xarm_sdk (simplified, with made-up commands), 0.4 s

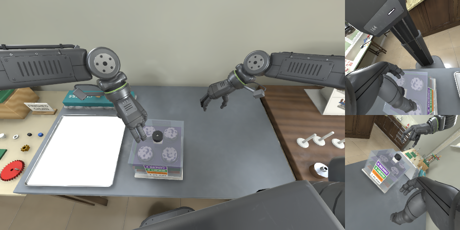R 444 -258 212, 0 0 -100, 19 98 0, 54, tips 12 6 105, 20 72 106, 5 72 106, -9 34 56, -18 32 50. L 386 42 260, 13 5 -99, 88 45 14, 66, tips 13 0 104, 20 -79 105, 5 -78 106, -8 -34 53, -18 -33 49. Base. Camera 125 -19 655, 58 -14 -80, -24 -97 0
right.set_servo_cartesian([443.8, -258.3, 212.2, -179.9, 0.1, 169.0])
right.set_gripper_position(565)
right.move_thumb(12.3, 6.0, 104.7)
right.move_index(20.5, 72.1, 105.7)
right.move_middle(5.3, 72.2, 105.7)
right.move_ring(-8.6, 34.0, 55.7)
right.move_little(-18.1, 32.5, 50.3)
left.set_servo_cartesian([386.2, 41.6, 260.0, 172.1, 0.7, 116.9])
left.set_gripper_position(701)
left.move_thumb(13.1, 0.4, 104.4)
left.move_index(20.2, -78.8, 105.4)
left.move_middle(5.0, -78.5, 105.7)
left.move_ring(-8.3, -34.0, 53.3)
left.move_little(-18.0, -32.8, 49.4)
base.move(0.0, 0.0, 0.0)

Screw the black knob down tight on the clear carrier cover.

right.set_servo_cartesian([444.1, -259.0, 211.9, -179.9, 0.1, 169.0])
right.set_gripper_position(567)
right.move_thumb(12.4, 5.8, 104.6)
right.move_index(20.5, 72.3, 105.7)
right.move_middle(5.2, 72.4, 105.7)
right.move_little(-17.9, 32.4, 50.4)
left.set_servo_cartesian([385.8, 59.4, 261.6, 172.2, 0.2, 116.7])
left.move_thumb(13.3, 1.0, 104.1)
left.move_index(20.0, -78.7, 105.3)
left.move_middle(5.5, -78.3, 105.7)
left.move_ring(-8.3, -34.0, 54.9)
left.move_little(-17.3, -32.9, 49.0)
